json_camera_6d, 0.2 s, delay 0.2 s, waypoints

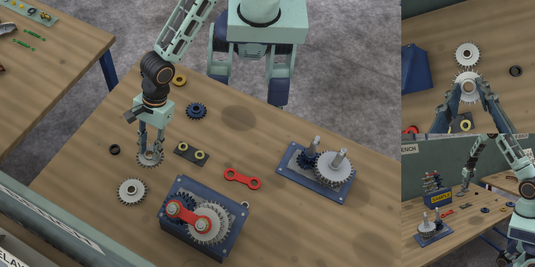R -148 47 1157, -15 74 66, -87 -42 27, 34. Base. Camera 1131, 0 -52 -85
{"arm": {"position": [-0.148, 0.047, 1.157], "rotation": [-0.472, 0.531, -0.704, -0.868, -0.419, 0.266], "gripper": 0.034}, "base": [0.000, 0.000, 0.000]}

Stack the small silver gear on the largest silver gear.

{"arm": {"position": [-0.009, 0.027, 1.124], "rotation": [-0.485, 0.534, -0.693, -0.861, -0.429, 0.272], "gripper": 0.022}, "base": [0.000, 0.000, 0.000]}
